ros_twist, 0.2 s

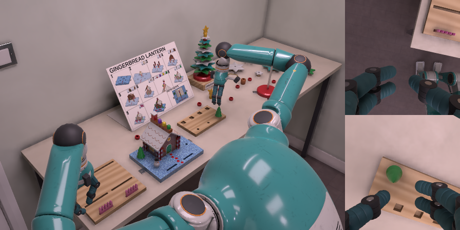R 410 -474 117, -1 6 -100, -29 96 6, 30, tips 0 -24 145, 12 24 146, -12 23 146. L 371 328 204, 1 -1 -100, 0 -100 1, 15, tips 0 16 145, 12 -16 147, -12 -16 147. Base. Camera -187 671 937, 49 -65 -58, -80 -60 0

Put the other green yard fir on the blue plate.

right_twist: {linear: {x: -0.002, y: -0.054, z: -0.080}, angular: {x: 0.00, y: -0.02, z: 0.20}}
right_gripper: {position: 0.030}
right_thumb: {thumb_x: 0.000, thumb_y: 0.000, thumb_z: 0.000}
right_index: {index_x: 0.000, index_y: 0.000, index_z: 0.000}
right_middle: {middle_x: 0.000, middle_y: 0.000, middle_z: 0.000}
left_twist: {linear: {x: 0.000, y: 0.000, z: 0.000}, angular: {x: 0.00, y: 0.00, z: 0.00}}
left_gripper: {position: 0.015}
left_thumb: {thumb_x: 0.000, thumb_y: 0.000, thumb_z: 0.000}
left_index: {index_x: 0.000, index_y: 0.000, index_z: 0.000}
left_middle: {middle_x: 0.000, middle_y: 0.000, middle_z: 0.000}
cmd_vel: {linear: {x: 0.000, y: 0.000}, angular: {z: 0.00}}
